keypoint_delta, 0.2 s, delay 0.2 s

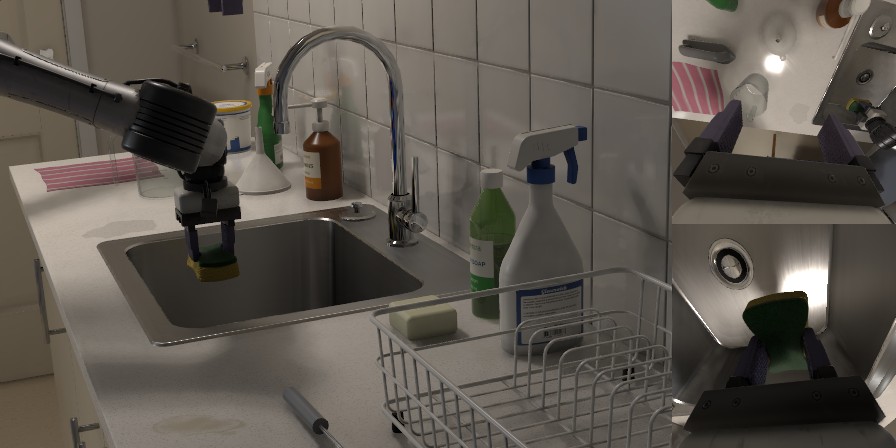R -229 505 1721, 0 100 0, -94 0 -33, 45. L -218 156 2151, 0 100 0, 34 0 -94, 94. Base. Camera 1432, -1 27 96, 100 6 0

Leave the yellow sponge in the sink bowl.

R500599498497500498505500501 L500500500 B500500500
